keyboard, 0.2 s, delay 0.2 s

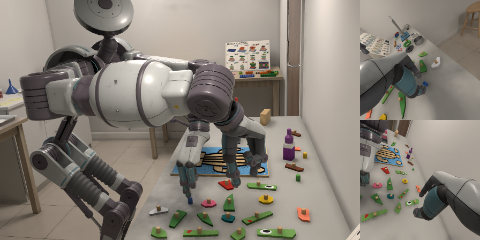R 123 364 731, 0 100 0, 77 0 64, 25, tips 21 26 154, 23 89 155, 9 54 93. L -9 502 949, 0 100 1, 27 -1 96, 15, tips 21 -34 153, 23 -84 156, 9 -54 93. Base. Camera 557, -2 29 96, 100 8 0

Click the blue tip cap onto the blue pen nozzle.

-
